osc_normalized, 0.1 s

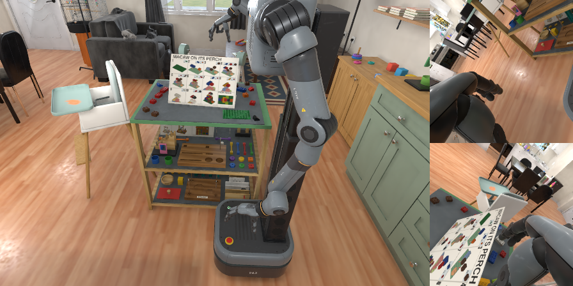R 240 -572 1180, 0 0 -100, 98 -21 0, 89, tips 17 -6 124, 28 99 125, 6 100 125, -13 40 67. L 112 262 616, 19 14 -97, -85 52 -9, 96, tips 17 13 122, 29 -106 123, 6 -107 125, -18 -107 121. Base. Camera 226 925 1520, 2 -81 -59, -100 -3 2

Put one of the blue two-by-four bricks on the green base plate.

[-0.103, -0.073, -0.109, 0.003, -0.004, -0.048, -0.91, 0.000, 0.000, 0.000, 0.000, 0.000, 0.000, 0.000, 0.000, 0.000, 0.000, 0.000, 0.000, 0.000, 0.000, 0.000, 0.000, 0.000, 0.000, -1.00, 0.000, 0.000, 0.000, 0.000, 0.000, 0.000, 0.000, 0.000, 0.000, 0.000, 0.000, 0.000, 0.000, 0.000, 0.000]
